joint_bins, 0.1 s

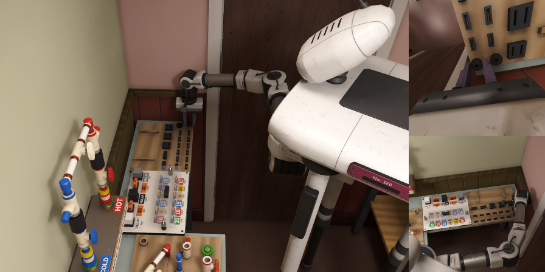R joints 62 92 -104 77 -85 76 -110, 788 -250 31, 0 0 -100, 83 56 0, 26. Torso joints 617. Base. Camera -33 845 1156, 42 -62 -66, -82 -57 1

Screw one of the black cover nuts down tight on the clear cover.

130 131 130 140 129 129 123 0 128 128 128 128
